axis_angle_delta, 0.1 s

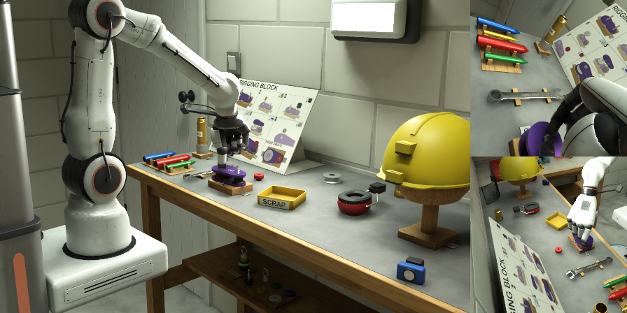R 539 102 58, 0 -1 -100, 73 68 -1, 1, tips 24 51 154, 26 83 156, 9 63 90, -15 60 80, -31 59 73. Base. Camera -511 -1127 533, 64 72 -26, 74 -67 -1

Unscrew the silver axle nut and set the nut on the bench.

position: 0.0 0.2 -0.2; rotation: 0.03 0.01 1.00 17.9; gripper: 0.0; thumb: 0.1 0.7 -0.3; index: 0.1 -0.7 -0.3; middle: 0.0 -0.1 0.0; ring: 0.0 0.0 0.0; little: 0.1 0.0 0.1
base: 0.0 0.0 0.0
